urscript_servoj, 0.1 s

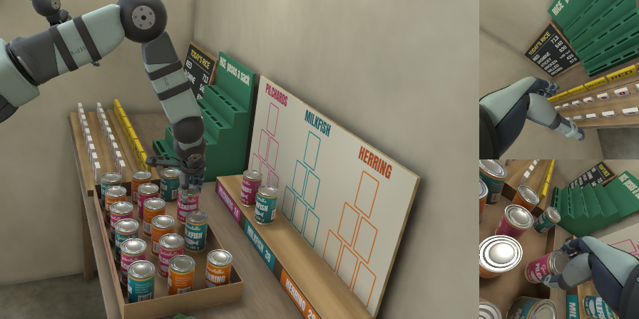R joints 127 26 -26 106 -40 0 -61, 471 -342 108, 0 0 -100, 84 54 0, 46, tips 13 11 104, 18 69 105, 3 69 105, -11 63 102. L joints 144 29 42 110 48 -2 -15, 539 175 307, 0 0 -100, -100 0 0, 81, tips 13 10 103, 18 -89 104, 3 -89 105, -11 -90 102. Torso joints 778. Base. Camera -260 -990 669, 75 52 -42, 61 -79 11
servoj([2.2232, 0.4556, -0.4500, 1.8512, -0.6905, -0.0011, -1.0656]) # right
rq_move(111) # right
set_thumb([0.013, 0.011, 0.104]) # right
set_index([0.018, 0.069, 0.105]) # right
set_middle([0.003, 0.069, 0.105]) # right
set_ring([-0.011, 0.063, 0.102]) # right
servoj([2.5172, 0.5073, 0.7268, 1.9199, 0.8365, -0.0307, -0.2609]) # left
rq_move(0) # left
set_thumb([0.013, 0.010, 0.103]) # left
set_index([0.018, -0.089, 0.104]) # left
set_middle([0.003, -0.089, 0.105]) # left
set_ring([-0.011, -0.090, 0.102]) # left
set_torso([0.778])
set_base([0.000, 0.000, 0.0000])

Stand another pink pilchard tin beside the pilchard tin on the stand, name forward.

servoj([2.3175, 0.3699, -0.4182, 1.8932, -0.5498, 0.0824, -0.7996]) # right
rq_move(157) # right
set_thumb([0.014, 0.034, 0.100]) # right
set_index([0.018, 0.054, 0.103]) # right
set_middle([0.003, 0.061, 0.104]) # right
set_ring([-0.010, 0.061, 0.101]) # right
servoj([2.5147, 0.5070, 0.7261, 1.9165, 0.8351, -0.0310, -0.2630]) # left
set_base([0.000, 0.000, 0.0001])
